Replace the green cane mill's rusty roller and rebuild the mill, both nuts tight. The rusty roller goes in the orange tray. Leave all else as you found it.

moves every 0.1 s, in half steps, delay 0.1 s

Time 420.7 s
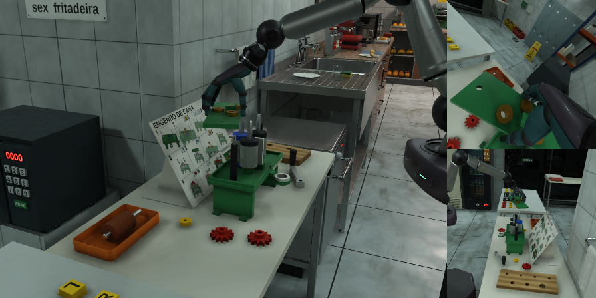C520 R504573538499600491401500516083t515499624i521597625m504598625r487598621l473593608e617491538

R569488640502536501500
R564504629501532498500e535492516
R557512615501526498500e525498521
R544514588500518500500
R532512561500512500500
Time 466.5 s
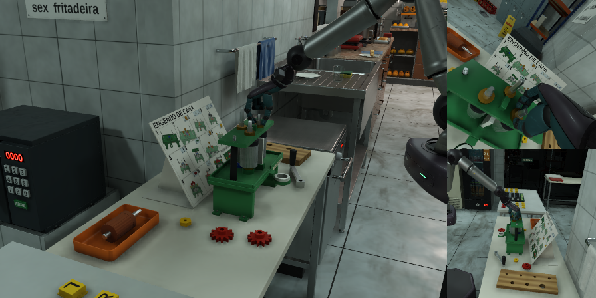C520 R529595578499600500409499541018t515529625i524564626m506561623r490540566l479539559e621491543

R506530499m500504503
Ri500499499
Rm500506504
Rt500503499
Rm501507505
hold
R506528499t500505499m500505503r500500499
Rt501509498i500498499m500502502r500500498l500501498
R506526499l501500498
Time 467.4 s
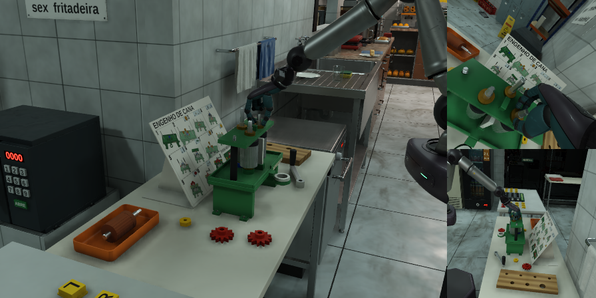C520 R528595578499600501409498541018t515529624i524563625m506561622r490540566l479539559e621491543

R506518499t501505499i500499500m500503502l500500499
R506508499t500501500i500502501m500504503r500500501l500500501
R506486499t500498501i500504501m500505503
R504464500t500497500m500505503l500500502
R503442499t500495501m501506503r500500501
R502426501t500497500
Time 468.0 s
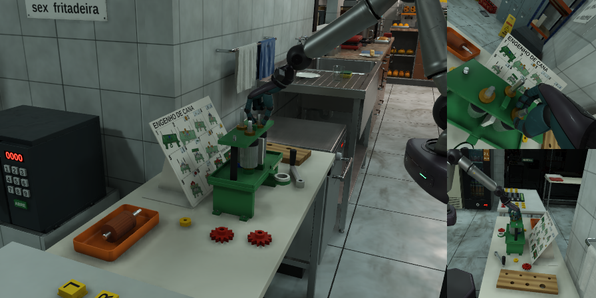C520 R529594578500600500409500541021t515529624i524566626m506565625r490540566l478539559e622491543

R503434499t500499500m500501500
R503450499m500499500
R503470499
Rm500499500
hold
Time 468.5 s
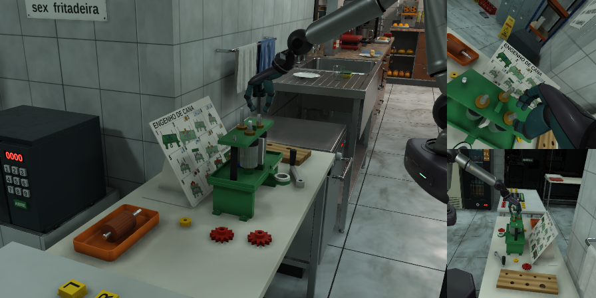C520 R529583578500600500409500541024t515527624i524566626m507567626r490540566l478539560e627488540

hold
hold
R506502509t500494501i500506500m500506500
R511504524500498500500t500487501i500513500m500513500
R521510549500496500500t500488500
R530516576500494500500
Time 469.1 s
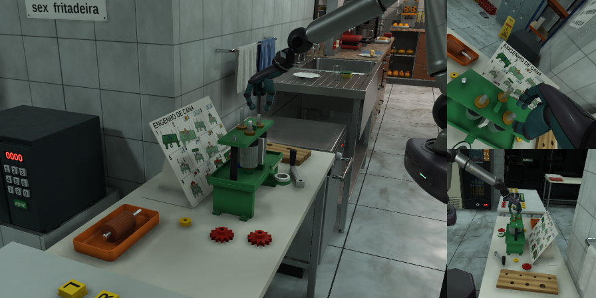C520 R530583580500600500409500541041t515519625i524575626m506575626r490540566l478539560e627489542

R539524601500490500500
R545534619500488500500e535542601
R546548627500484500500e538556615
R544564624499482502500
R538586608499480502500
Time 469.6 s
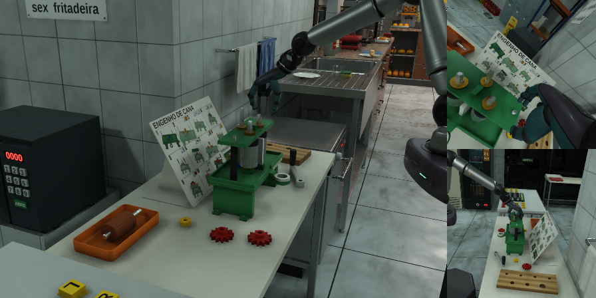C520 R536588597501600500406501535050t515514624i524579626m506579626r490540566l478539560e631494555

R529608588501480503500
R520626565502480501500
R514640549502480501500
R508646539502480501500
R506648532500480500500
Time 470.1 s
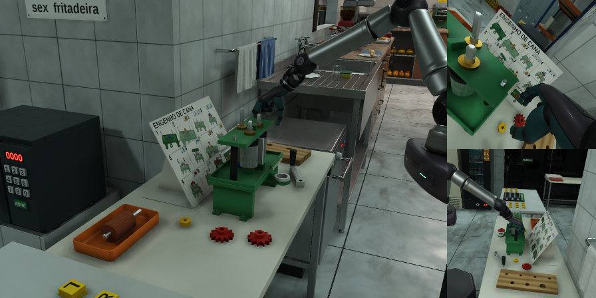C520 R541611615500600500402500521050t515514624i524579626m506579626r490540566l478539560e635515580

R506648532502482501500
R505646529500484500500
R506636528502486501500
R505620525500488500500
R505592518
